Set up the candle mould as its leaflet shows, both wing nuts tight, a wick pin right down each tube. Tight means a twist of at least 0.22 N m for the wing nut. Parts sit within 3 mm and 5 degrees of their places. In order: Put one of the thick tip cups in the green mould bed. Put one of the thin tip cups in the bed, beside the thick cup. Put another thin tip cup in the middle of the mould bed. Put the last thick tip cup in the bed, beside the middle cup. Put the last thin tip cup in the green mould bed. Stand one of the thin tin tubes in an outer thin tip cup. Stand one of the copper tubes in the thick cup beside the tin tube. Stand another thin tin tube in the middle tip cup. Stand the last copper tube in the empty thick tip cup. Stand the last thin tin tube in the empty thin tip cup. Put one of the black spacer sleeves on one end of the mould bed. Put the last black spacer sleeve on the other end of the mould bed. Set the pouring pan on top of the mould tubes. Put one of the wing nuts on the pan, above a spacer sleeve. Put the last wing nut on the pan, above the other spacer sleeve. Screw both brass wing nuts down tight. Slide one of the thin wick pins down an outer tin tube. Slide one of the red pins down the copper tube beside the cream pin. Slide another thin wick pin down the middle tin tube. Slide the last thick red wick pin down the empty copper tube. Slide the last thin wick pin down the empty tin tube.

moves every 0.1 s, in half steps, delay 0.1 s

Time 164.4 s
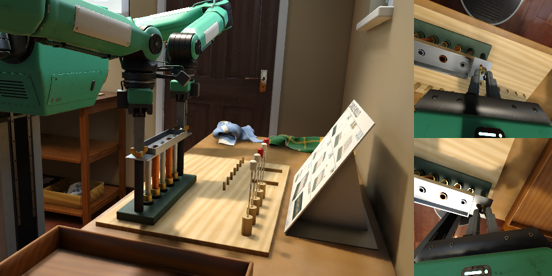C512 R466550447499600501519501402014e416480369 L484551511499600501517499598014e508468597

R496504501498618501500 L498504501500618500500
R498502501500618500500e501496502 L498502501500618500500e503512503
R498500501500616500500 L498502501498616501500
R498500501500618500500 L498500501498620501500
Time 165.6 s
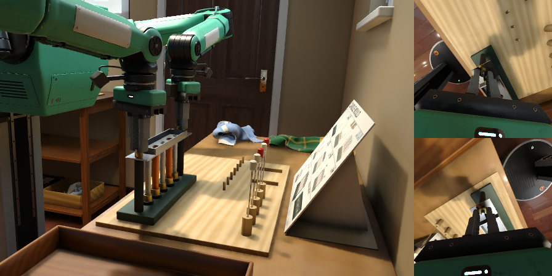C512 R466551447499600500432499573016e416479370 L484552511499600501538501407016e509474598

R497498503500574500500 L498498501500574500500
R496498501500560500500 L498498501500560500500
R496498501500536500493 L498498501499536498500
L498498501499516498492
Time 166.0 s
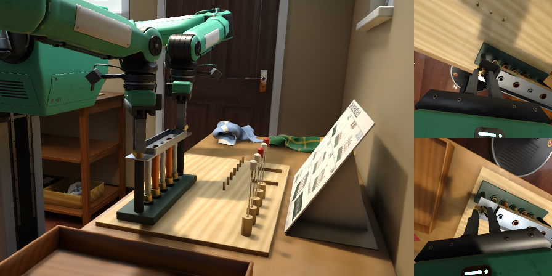C512 R466551447500600501474499597019e416479369 L484552511499600501490501401020e509475598

hold
hold
hold
hold
R496498501500506500510 L498498501500504500510
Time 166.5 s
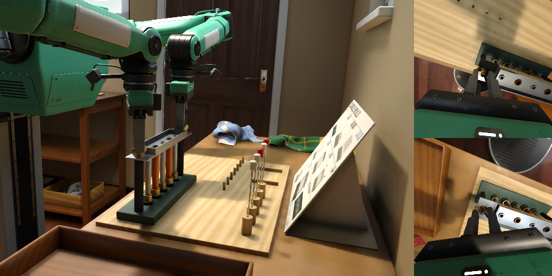C512 R466551447500600501476499597019e416479369 L484552511500600501488501401020e509475598

R496498501498504501508 L498498501500504500507
hold
R501498502500502500500
R501484504 L499486504
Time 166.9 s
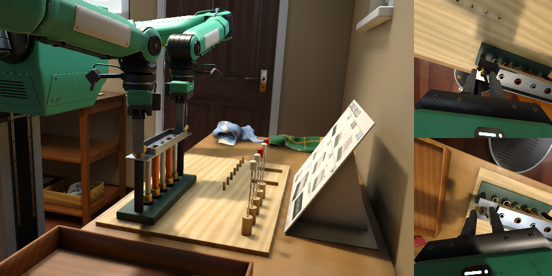C512 R466551447499600500477500597027e416479370 L484552511500600501487501401027e509475598

R504458505500498500500e499476504 L499460504e494474508
R529450515500480500500e522472513 L511442526498502501500
R571468532500452500500e566482536 L529444562498506501500
R605486545500430500500e594492554 L546452594500506500500
